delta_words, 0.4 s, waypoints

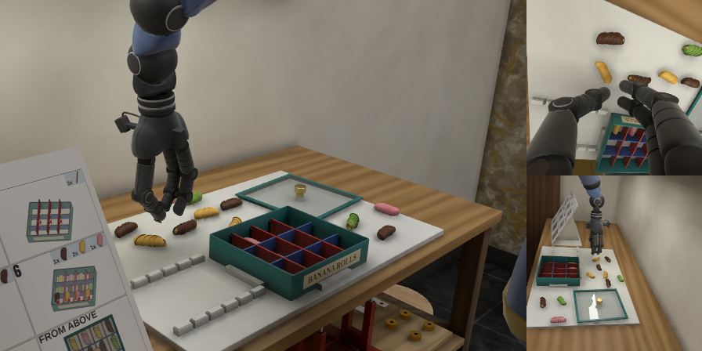R -147 444 1042, 6 99 12, 51 -13 85, 12, tips 0 -18 176, 15 17 178, -15 16 178. Base. Camera 533, 2 34 94, 100 -5 0

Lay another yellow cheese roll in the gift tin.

R left 26 down 3 away 1 ccw 28 close 1t500500500i500500500m500500500 B500500500
